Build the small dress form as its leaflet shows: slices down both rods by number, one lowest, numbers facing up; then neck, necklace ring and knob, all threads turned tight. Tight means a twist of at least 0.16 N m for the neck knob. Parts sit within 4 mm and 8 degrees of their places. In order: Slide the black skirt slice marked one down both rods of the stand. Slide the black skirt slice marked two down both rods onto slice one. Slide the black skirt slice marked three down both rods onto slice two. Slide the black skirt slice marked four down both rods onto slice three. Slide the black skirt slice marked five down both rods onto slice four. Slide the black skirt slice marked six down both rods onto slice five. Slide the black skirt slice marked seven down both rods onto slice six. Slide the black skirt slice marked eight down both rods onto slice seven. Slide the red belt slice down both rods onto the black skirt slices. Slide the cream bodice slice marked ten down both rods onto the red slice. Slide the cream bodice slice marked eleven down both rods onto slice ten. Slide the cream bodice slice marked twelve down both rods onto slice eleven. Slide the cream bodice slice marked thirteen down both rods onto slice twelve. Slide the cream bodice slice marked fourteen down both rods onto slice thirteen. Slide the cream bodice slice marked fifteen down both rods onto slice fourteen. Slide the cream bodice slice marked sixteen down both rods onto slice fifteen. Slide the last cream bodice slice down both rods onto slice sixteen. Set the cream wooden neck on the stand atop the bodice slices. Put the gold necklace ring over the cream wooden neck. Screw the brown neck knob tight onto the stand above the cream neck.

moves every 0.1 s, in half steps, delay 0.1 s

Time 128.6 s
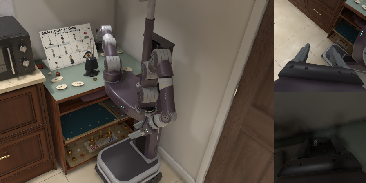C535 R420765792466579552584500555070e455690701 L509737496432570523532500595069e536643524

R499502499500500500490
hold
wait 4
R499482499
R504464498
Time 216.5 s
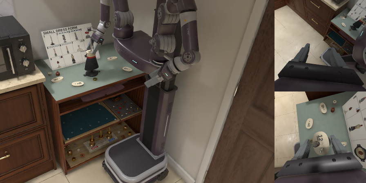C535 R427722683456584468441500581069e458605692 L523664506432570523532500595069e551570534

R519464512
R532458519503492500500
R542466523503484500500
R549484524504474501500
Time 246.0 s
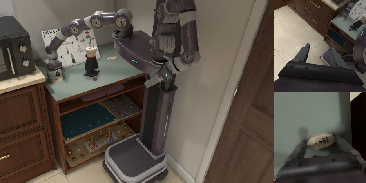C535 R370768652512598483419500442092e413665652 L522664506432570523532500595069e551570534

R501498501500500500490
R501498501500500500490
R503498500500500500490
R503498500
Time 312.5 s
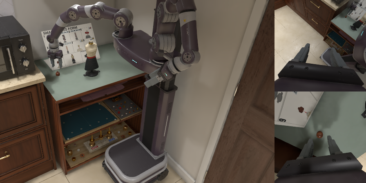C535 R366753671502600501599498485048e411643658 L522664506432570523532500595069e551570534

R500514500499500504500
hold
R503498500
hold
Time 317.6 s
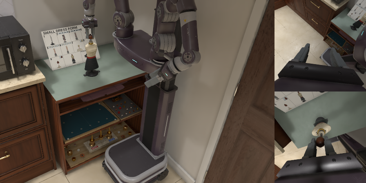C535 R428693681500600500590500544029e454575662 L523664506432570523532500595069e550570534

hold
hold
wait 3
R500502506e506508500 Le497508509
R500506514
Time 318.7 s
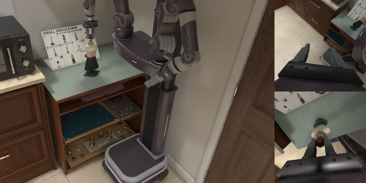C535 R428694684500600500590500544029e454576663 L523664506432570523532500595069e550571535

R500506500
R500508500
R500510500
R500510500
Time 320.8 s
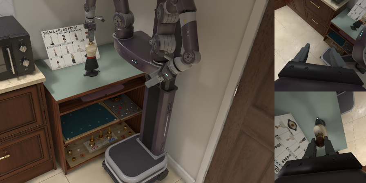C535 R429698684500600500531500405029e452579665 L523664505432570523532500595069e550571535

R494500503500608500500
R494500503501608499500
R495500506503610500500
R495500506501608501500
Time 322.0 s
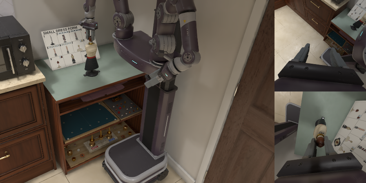C535 R428698683500600500413500549029e452579665 L523664505432570523532500595069e550571535

R502500507503608500500
R502500507503610500500
R503500506501610499500
R503500506501608499500
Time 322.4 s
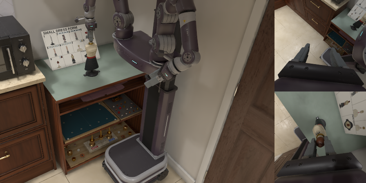C535 R428698684500600500474500597029e453579665 L523664505432570523532500595069e550571535

R502498504503600500500
R502496504503564500500
R503494503
R503492503
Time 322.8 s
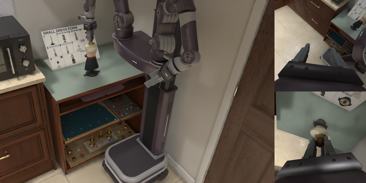C535 R428698684500600500540500592029e453579665 L523664506432570523532500595069e550571535

hold
hold
R503492503500500500511
hold
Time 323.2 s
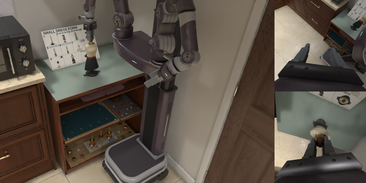C535 R428698684500600500541500591029e453579665 L522664506432570523532500595069e550571535

hold
hold
hold
R499504499
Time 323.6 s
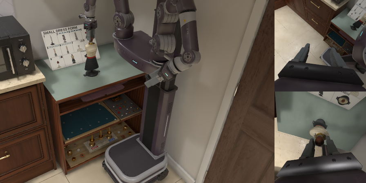C535 R428697685500600500541500591040e453578665 L523664506432570523532500595069e550571535

R500506497500492500500
R501504499500454500500
R501500499500414500500
R501498499500394500500
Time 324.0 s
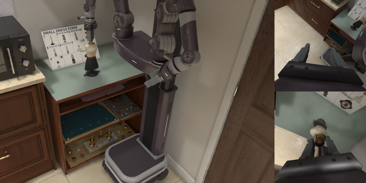C535 R428698684500600500520500598040e453579665 L523664506432570523532500595069e550571535

R500498500500388500500
R500500500499386501500
R500500500497388500500
R501500499499390499500
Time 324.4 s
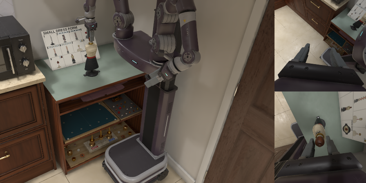C535 R428698684500600500441500580040e453579665 L523664506432570523532500595069e550571535

R500498500500390500500
R500498500499390501500
R501498499499390501500
R501500499500390500500
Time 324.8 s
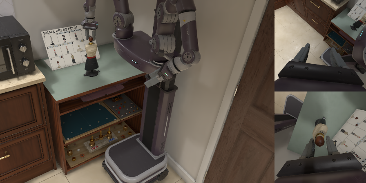C535 R428698684500600500401500511040e453579665 L523664506432570523532500595069e550571535

R500500500500390500500
R500498500500388500500
R500498500500388500500
R500500500499388499500
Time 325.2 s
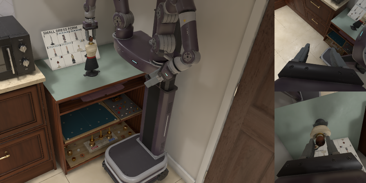C535 R428698684500600500425500434040e453579665 L523664506432570523532500595069e550571535

R500500500499390499500
R500498500499388501500
R501498499499388501500
R501498499500390500500
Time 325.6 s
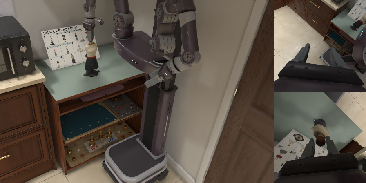C535 R428698684500600500498500400040e453579665 L523664506432570523532500595069e550571535

R500500500500388500500
R500500500500390500500
R500500500500388500500
R500498500500388500500
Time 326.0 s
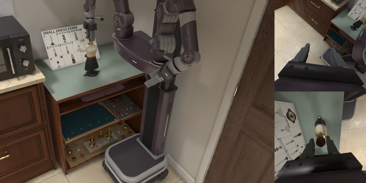C535 R428698684500600500572500431040e453579665 L523664506432570523532500595069e550571535

R501498499499390501500
R501498499499388501500
R500498500500396500500
R500500500500436500500
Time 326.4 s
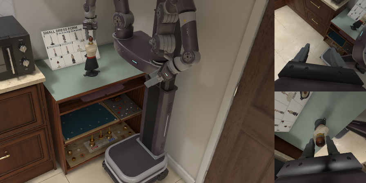C535 R428698684500600500600500507040e453579665 L523664506432570523532500595069e550571535

R500500500500478500500
hold
R500498500500500500460
hold
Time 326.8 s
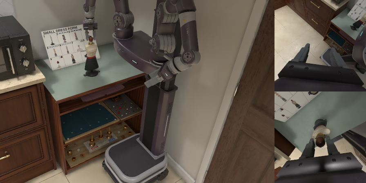C535 R428698684500600500597500525040e453579665 L523664506432570523532500595069e550571535

hold
hold
R500498500500508500500
R500498500500546500500
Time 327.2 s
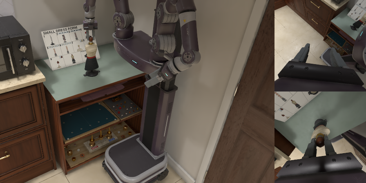C535 R428698684500600500597500525029e453579665 L523664506432570523532500595069e550571535

R500498500501588501500e496496504 Le500502500
R500498500501608501500
R500498500500612500500
R499498499501610499500
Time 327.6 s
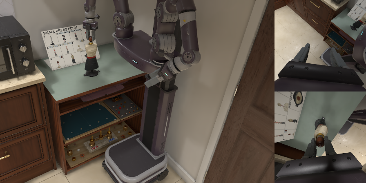C535 R428698684500600500593500462029e452579665 L523664506432570523532500595069e550571536

R497498500501612499500
R497498500500612500500
R497498500500610500500
R497498500500610500500
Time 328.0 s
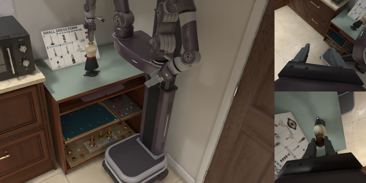C535 R429698684500600500535500406029e452579665 L523664506432570523532500595069e550571536

R496498502501612501500
R497498503501610501500
R497498503500612500500
R497498503501612499500
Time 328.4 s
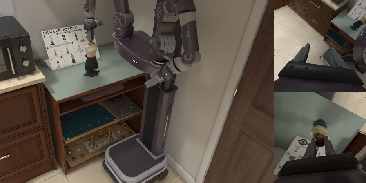C535 R429698684500600500455500411029e452579665 L523664505432570523532500595069e550571536

R497498503503612500500
R497498503501612501500
R499498504501610501500
R499498504503610500500
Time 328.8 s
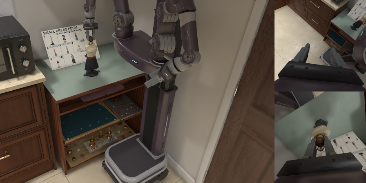C535 R428698684500600499403500474029e452579665 L523664505432570523532500595069e550571536

R499498504501610499500
R499498504500612500500
R499498504501612501500
R502498504501612499500
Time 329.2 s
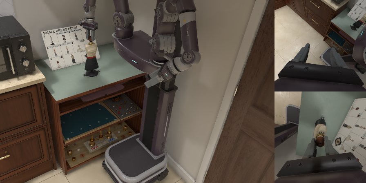C535 R428698684500600499415500553029e452579665 L523664505432570523532500595069e550571536

R502498504501612499500
R502498504501612499500
R502498504501612499500
R502498504503610500500
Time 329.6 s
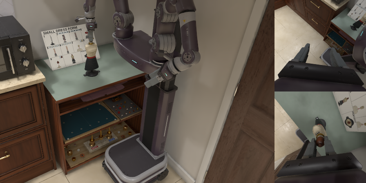C535 R428698684500600499483501599029e452579665 L523664505432570523532500595069e550571536

R501498501503602500500
R501498501501564499500
R501498501500524500500
hold
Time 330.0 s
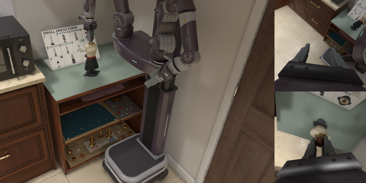C535 R428698684500600500541500591029e452579665 L523664506432570523532500595069e550571536

hold
R501498501500500500511
hold
R501498501501492499500
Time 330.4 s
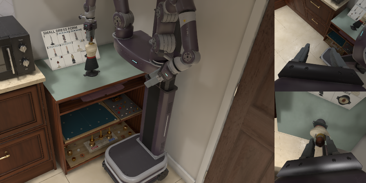C535 R428698684500600500542500591040e453579665 L523664506432570523532500595069e550571536

R501498499500452500500
R500500497500412500500
R501500499500392500500
R500498500500390500500
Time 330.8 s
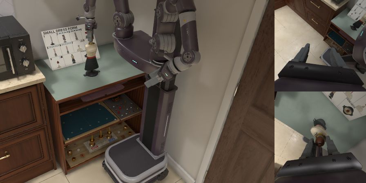C535 R428698684500600500499500600040e453579665 L523664506432570523532500595069e550571536

R500498500497390500500
R500500500497390500500
R501500499500390500500
R501498499500390500500
